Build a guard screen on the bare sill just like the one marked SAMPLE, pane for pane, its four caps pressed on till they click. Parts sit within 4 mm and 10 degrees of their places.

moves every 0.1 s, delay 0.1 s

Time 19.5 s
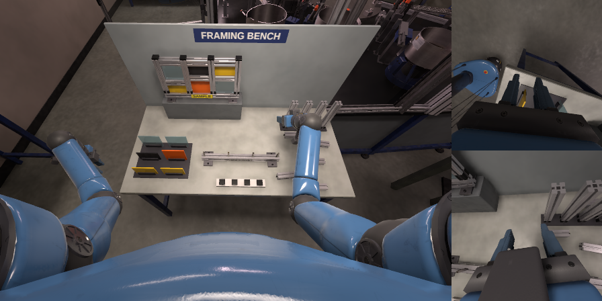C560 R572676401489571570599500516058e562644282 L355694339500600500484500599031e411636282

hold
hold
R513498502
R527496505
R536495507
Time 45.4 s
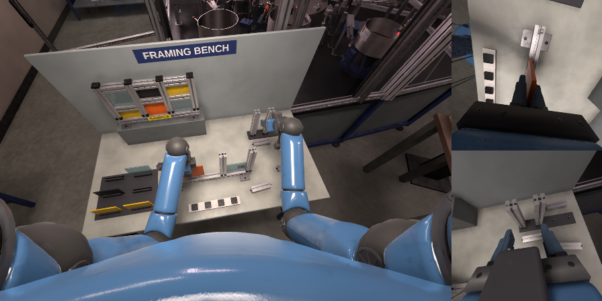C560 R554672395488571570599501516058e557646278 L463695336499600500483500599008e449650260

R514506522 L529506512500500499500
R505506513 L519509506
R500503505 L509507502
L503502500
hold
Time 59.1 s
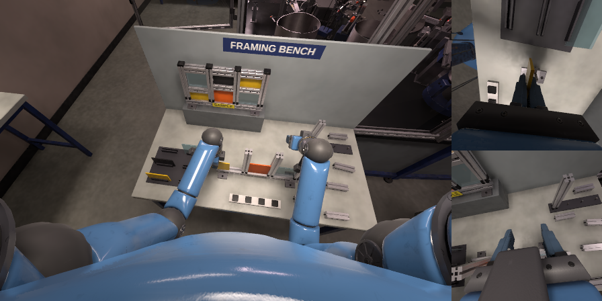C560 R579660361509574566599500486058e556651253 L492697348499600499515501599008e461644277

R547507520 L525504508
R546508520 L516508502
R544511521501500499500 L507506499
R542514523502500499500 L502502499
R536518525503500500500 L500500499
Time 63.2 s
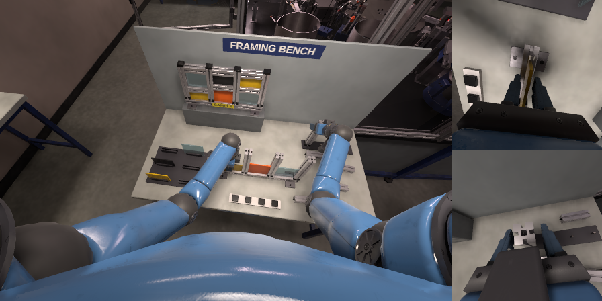C560 R617689397509571570599500487058e574640285 L505712350499600500514501599026e466641282

R500502503 L499476499500500500506
R500500500 L499472500
L496474500
L486478502
L474482504
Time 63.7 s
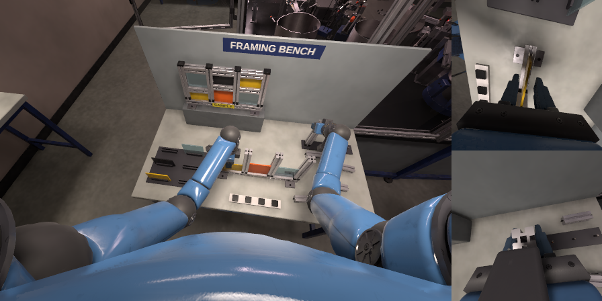C560 R617689398509571570599500487034e575639287 L502699351500600500514500599032e465642281

L463484507
R500498500 L456485509
R500489500 L454488511500500500500
R498479499 L454490512
R491480497 L455491515
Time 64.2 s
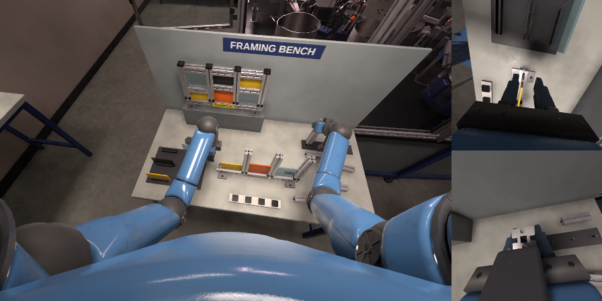C560 R617685398509571570599500487034e574640286 L479691356500600500514500599032e456644280

R481484496 L455492518
R467484494 L456495520
R454484492 L457497522500501500500
R449483491 L459496521
R448482491 L462496516
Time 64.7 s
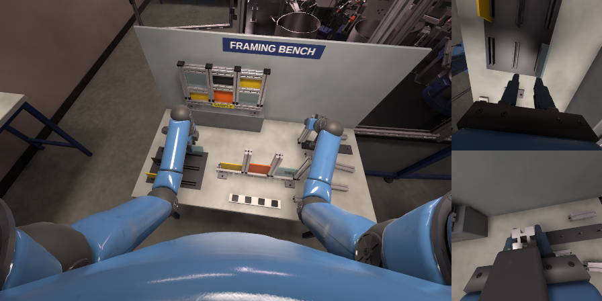C560 R598676394510571570599500486034e565645278 L455688367501600499515501599032e449640288

R449482491 L472497510
R449482490 L482497506
R449482490 L492498502
R449483490
R449484489
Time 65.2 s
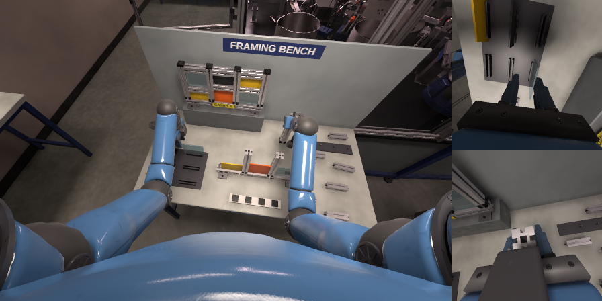C560 R569667389510571570599500486034e556648271 L446688371500600500515500599032e446639291

R448485489
R447487488
R448488487
R448490486
R448492484
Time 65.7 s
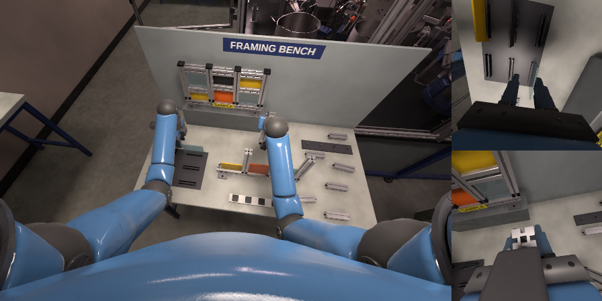C560 R541660382510571570599500486034e550649268 L446688371500600500515500599032e446639291

R449494483
R449495483
R449497482
R449500481
R449503481500500500500
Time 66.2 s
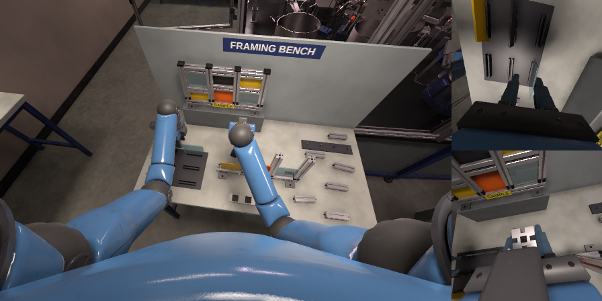C560 R512658372510570570599500486034e543648267 L446688371500600500515500599032e446639291

R450505480
R453508478
R457512478
R469515482
R484517486
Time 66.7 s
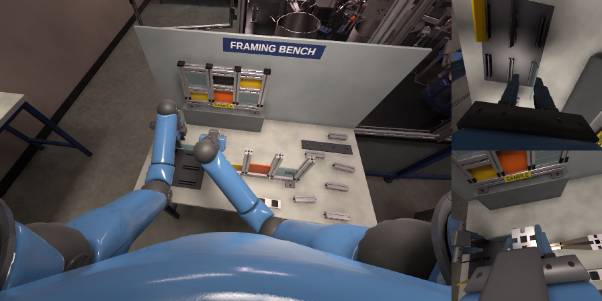C560 R488664361510570570599499486034e536647266 L446688371500600500515500599032e446639291

R500517491
R511516495
R510510498
R504503499
hold
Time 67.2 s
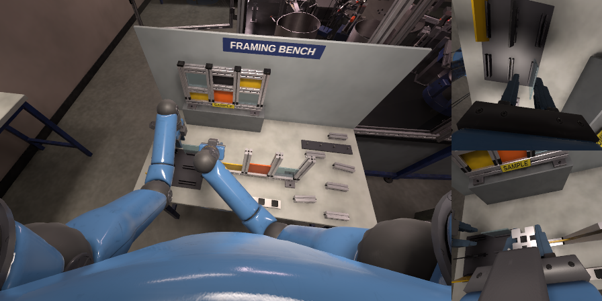C560 R490671358510571570599500486034e539649262 L446688371500600500515500599032e446639291

hold
hold
hold
R501499499 L500499499
R501498499
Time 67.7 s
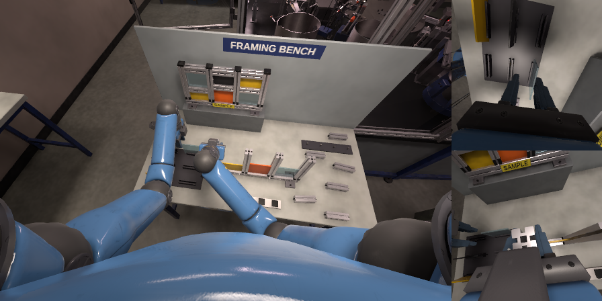C560 R490671358510571570599500486034e539649262 L446688370500600500515500599032e446639291

hold
hold
hold
R502500499500501500500
R505500499
R507500499
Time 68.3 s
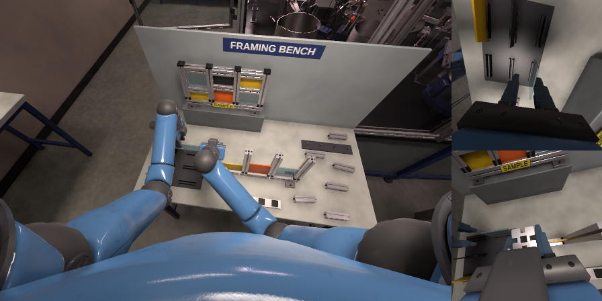C560 R491671358510571570599500486034e540649262 L446688370500600500515500599032e446639291

R507501499
R504504499
R501507499
R500509500
R500510500
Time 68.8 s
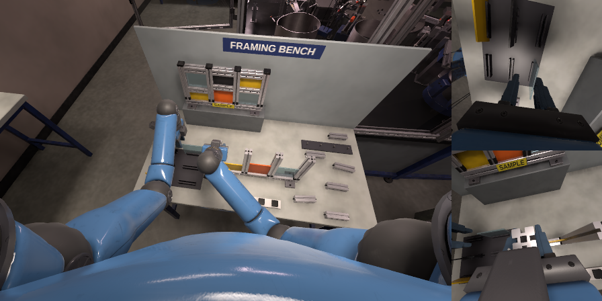C560 R493673357510570570599500486034e541649260 L446687370500600500515500599032e446639291

hold
R500501499
hold
hold
R500508500 L510503504
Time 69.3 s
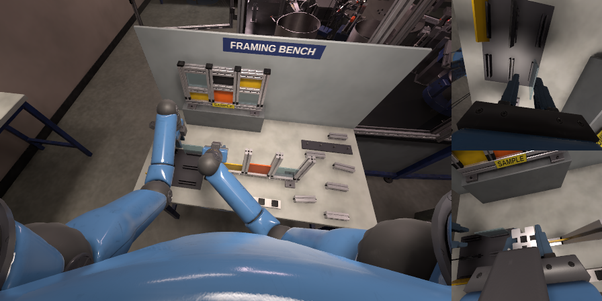C560 R493676357510571570599500486034e541649260 L446687370500600500515500599032e446639291

R500516500 L520508510
R501515500 L524511512
R501510500500500501516 L523513511
L515513507
R500499499 L506511503
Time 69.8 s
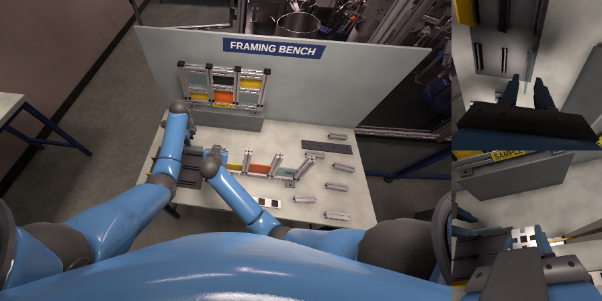C560 R493682358510571570599500485034e542649259 L456694376500600499515501599032e450636296

L501506501
hold
hold
R500498498 L500500499
R499490490
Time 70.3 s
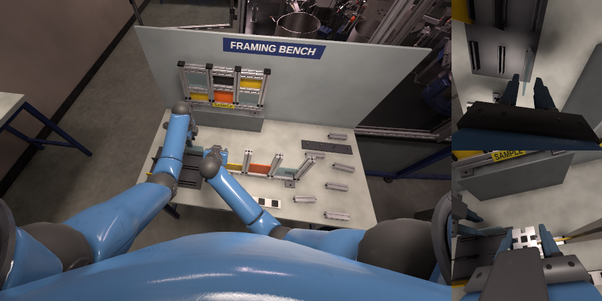C560 R493681357510571570599500485050e543649259 L457696376500600500515500599032e450636296

R497480481500500500504
R496474475499500499500
R498474472499499498500
R507482472497498495500
R518491473495496492500
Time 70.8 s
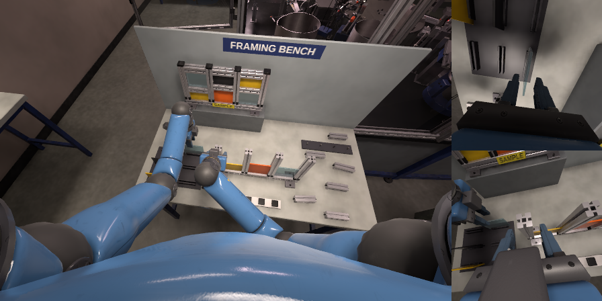C560 R493670344511572569599496487054e545650255 L457696376500600500515500599032e450636297

R532502474493494490500
R544509474491493488500
R550513476490492488500
R550514479490491488500
R550515482490491489500
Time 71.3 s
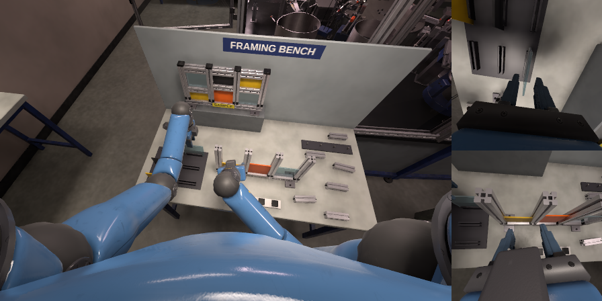C560 R516674330518579558597475505054e559651242 L456696376500600500515500599032e450636296

R551515485489491490500
R551515487489490490500
R551515489489490491500
R552515490489489492500
R552514492489489493500
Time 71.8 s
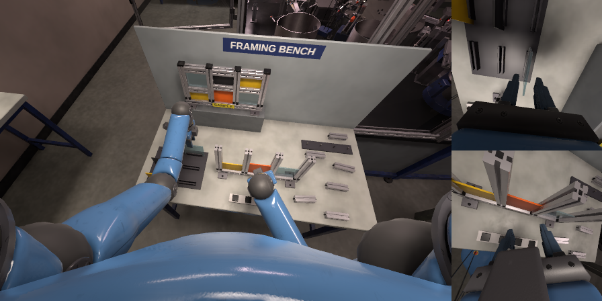C560 R545683323522587545588463530054e564648226 L457696376500600500515500599032e450636296

R552514493489489494500
R552514494489488495500
R552513497489487495500
R553513499489487496500
R553513499489487497500
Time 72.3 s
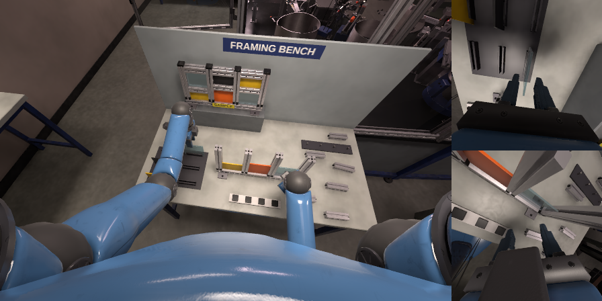C560 R574690321520593531574465558054e551648225 L457695376500600500515500599032e450636297

R553512501489487498500
R553512502489486499500
R553512503490486499500
R552512504491486500500
R552512506491486501500
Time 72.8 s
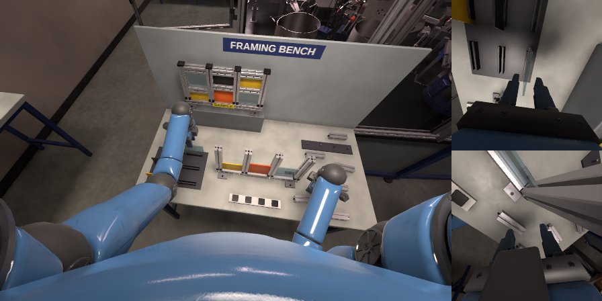C560 R603698322514598517554478581054e552651244 L457696376500600500515500599032e450636296

R551513507491486502500
R551513507491485502500
R551514508492485503500
R550515509493486504500
R544516509494487504500
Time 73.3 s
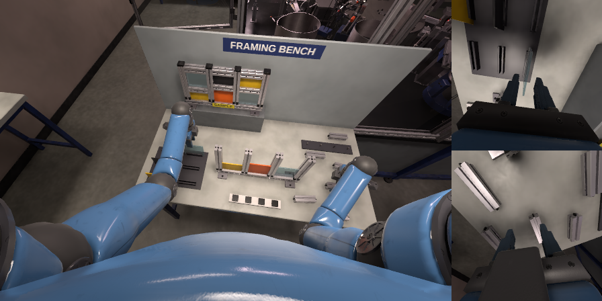C560 R630706325504600504530495595054e572647265 L457696376500600500515500599032e450636296

R536516508496488503500
R523514506498492502500
R510511503499497501500
R503506501
R500501500500500499500
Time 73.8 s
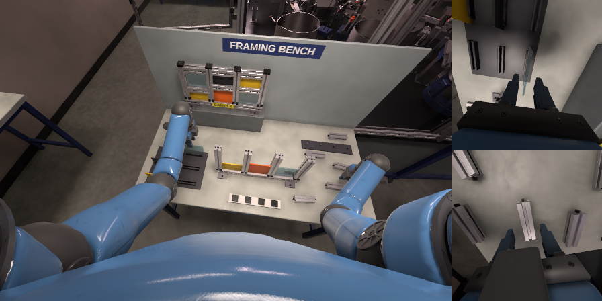C560 R641713328500600500518500598054e583642274 L456696376500600500515500599032e450636296

hold
hold
hold
hold
R500500501
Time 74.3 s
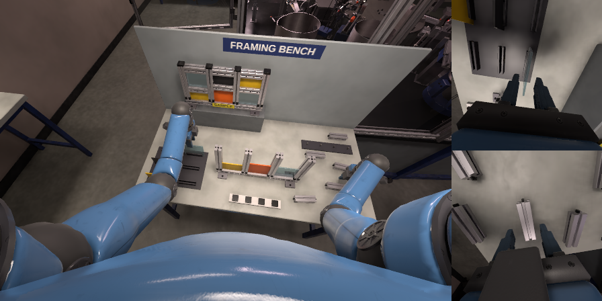C560 R641713328500600500518500598054e583642274 L456696376500600500515500599032e450636296

R500500501
hold
hold
R501509500 L500513500500499500500
R501517501500499501500 L501528501
R501518502 L501536501501499500500
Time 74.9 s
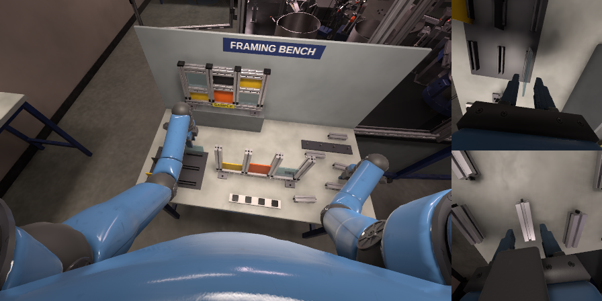C560 R641717328500600500518500598054e585641276 L457700376500600499514500599032e450635297

R501515501 L500538501501499500500
R500509500 L500534499
R500503500500500499465 L500524499500500500468
L500513500
L499505500501500500500
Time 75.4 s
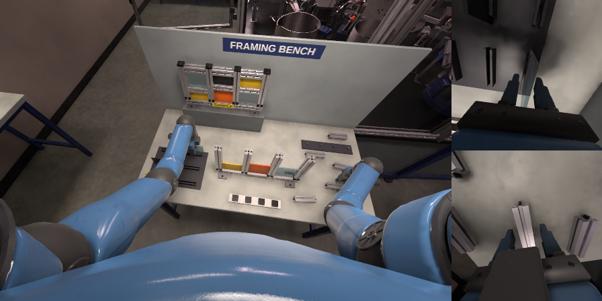C560 R642722328500600500517500599052e586640276 L457717376500600499513501599032e451632301

R500500500 L500501500
hold
hold
hold
hold
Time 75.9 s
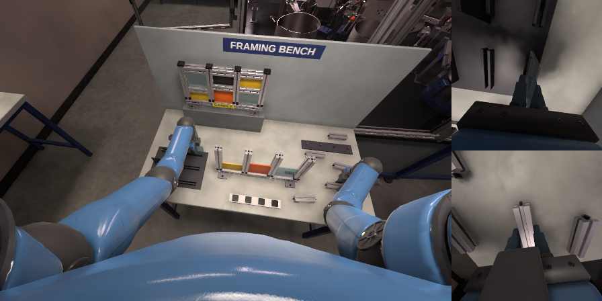C560 R642722329500600500517500599029e586640277 L457718376500600500513500599008e451632301

R500499500 L500498500
R500490500 L500489500
R499481501 L499478500500501500500
R493480505500501500500 L499469498500505500500
R486484511 L498464496500509501500
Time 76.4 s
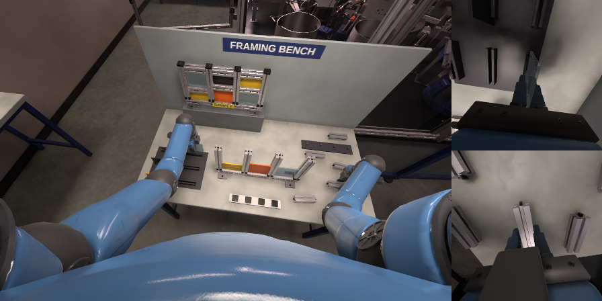C560 R640716330500600500518500598029e583641275 L456709376500600501517499599008e450635297

R476484520500502500500 L497464491500512502500
R468482527500504500500 L496468486500513502500
R464482530500504500500 L495482481500511501500
R462482530500504500500 L495497481500509501500
R461482528499504500500 L497510487500508501500
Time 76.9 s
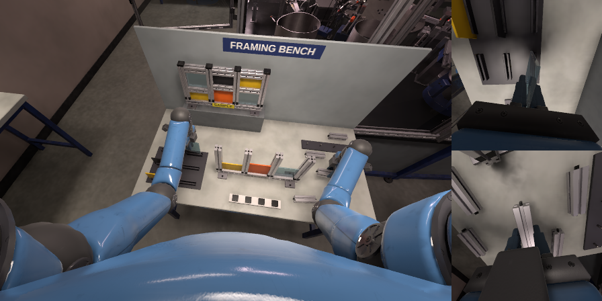C560 R623707344501600500524500597029e576642279 L455697368497600502537499593008e450641287

R460482527500504500500 L500517496500509501500
R460482527500504500500 L504517510500510501500
R459483526500504500500 L506513521501510501500
R459484525500505500500 L505507522501509501500
R458483524500505500500 L504501517501507501500
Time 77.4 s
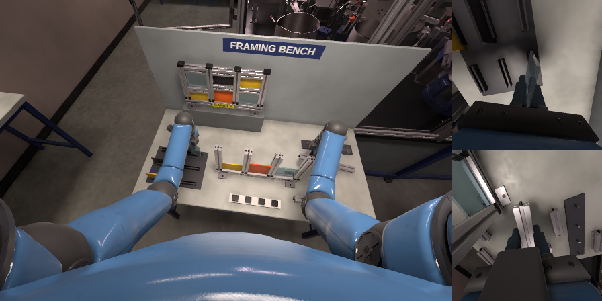C560 R600697358502600499532500595029e569642285 L456705374496600502553500585008e451638293

R457483522500505500500 L502498509
R456483519500505500500
R455483518500505500500
R455483518500505499500
R455484517500505499500
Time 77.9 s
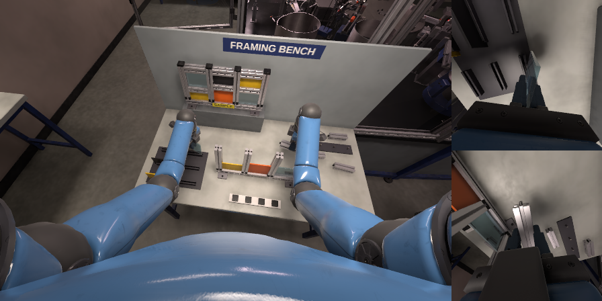C560 R576688370504600499541500591029e561639293 L457704376495600503555500583008e451636296

R455484517499506500500
R455484517499506500500
R455483516500506500500
R457484516500506500500
R462485515500505500500
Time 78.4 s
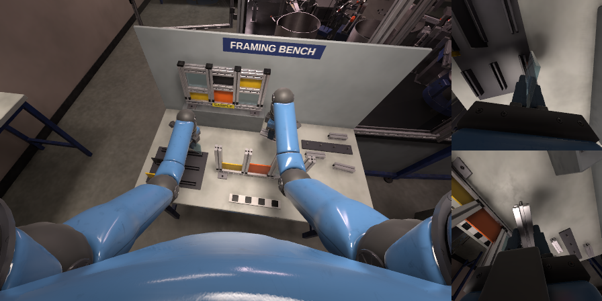C560 R550679379504600497552500586029e552633302 L457704376495600503555500583008e451636295

R471488511500504500500
R482493507500503500500
R492496504
hold
hold
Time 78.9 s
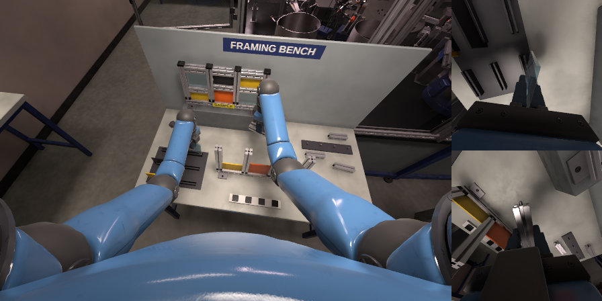C560 R541676383504600497556500583029e548629306 L457704376496600503555500583008e452636295

hold
hold
L500500500
hold
R500499499
hold
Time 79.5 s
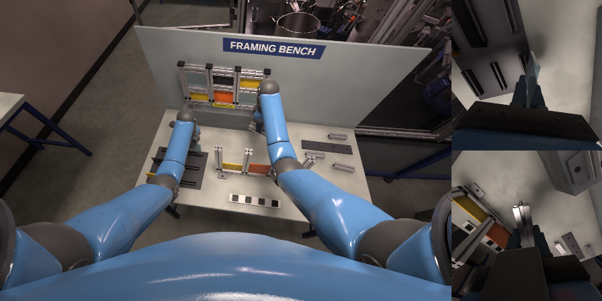C560 R541676383504600497555500583029e548629306 L457704376495600503555500583008e451636295

hold
hold
B498497503
B495491509
B491484515
B487478520
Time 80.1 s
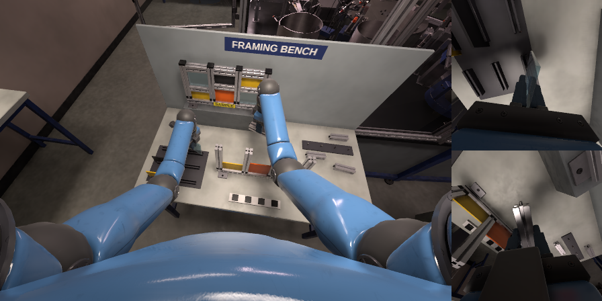C560 R542676382505600497555500583029e549629305 L458705376496600503555500583008e453636294

B484472525
B482467530
B480463535
B479460538
B477457540
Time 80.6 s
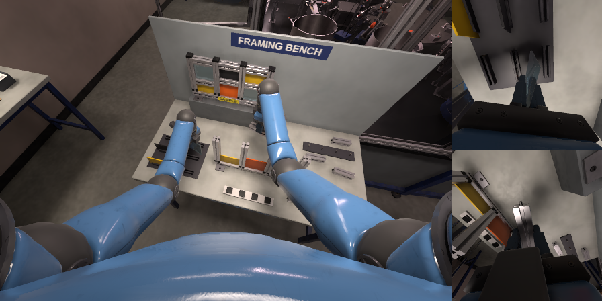C560 R542676383504600497555500583029e548629306 L457704376496600503555500583008e452636296

B476456541
B476455542
B476455542
B477456541
B478458539
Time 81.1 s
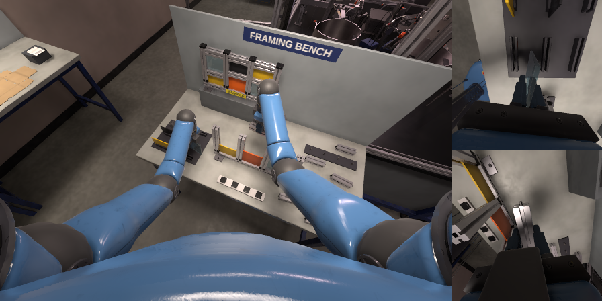C560 R541676383504600497555500583029e547629307 L457704377495600503555500583008e451636296

B480462535
B481466531
B484471527
B487477522
B491483517
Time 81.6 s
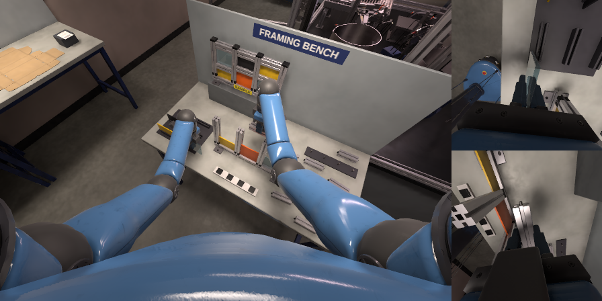C560 R541676383504600497555500583029e547629307 L457704377495600503555500583008e451636296

B494489511
hold
hold
hold
hold
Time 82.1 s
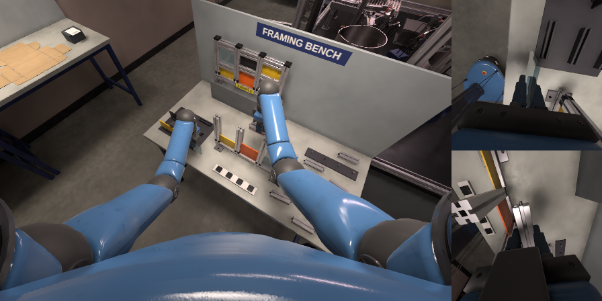C560 R542676383504600497555500583029e548629306 L457704376495600503555500583008e452636295

hold
hold
R491492502
R480484506
R472476511502500500500
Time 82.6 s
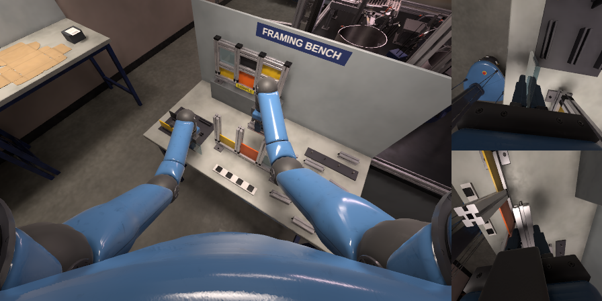C560 R537672384504600497555500583029e545627308 L457704377495600503555500583008e451636296

R466471514
R461471510502500501500
R459474504502499501500
R458479497
R460484493499500500500
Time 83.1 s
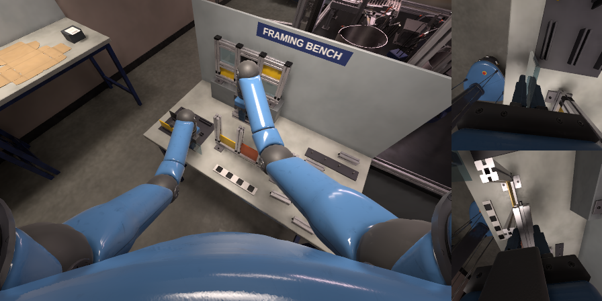C560 R516658388504600500555498584029e535620313 L457704376495600503555500583008e452636295

R467491492497500500500
R476497493497500500500
R488506496
R497512499
R500509499
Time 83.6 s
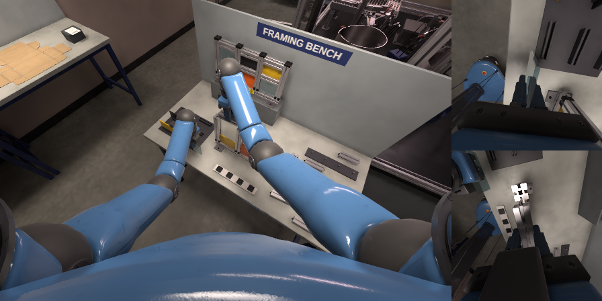C560 R505659385504600497555500583029e530617314 L457704376496600503555500583008e452636295

R501503499500500500500
hold
hold
hold
hold
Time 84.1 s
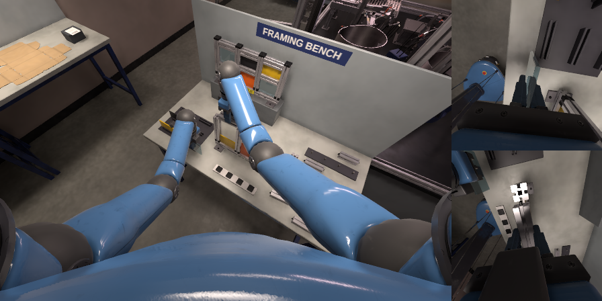C560 R505660385504600497555500583029e530617313 L457704376495600503555500583008e452636295

R500499500
hold
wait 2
R500501500
R500503500500500499500
R500504500
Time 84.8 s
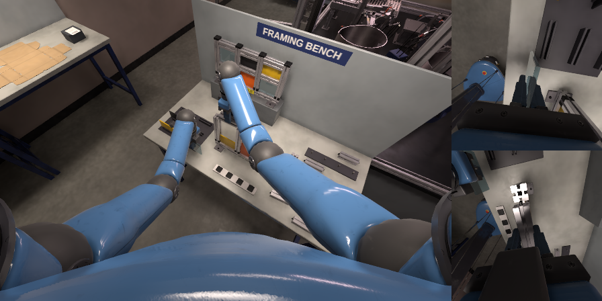C560 R505661385505600497555500583029e530617314 L457704376495600503555500583008e452636295

R499504500
R499503501
R498501501
R499502500501500501500
R500504499502500502500
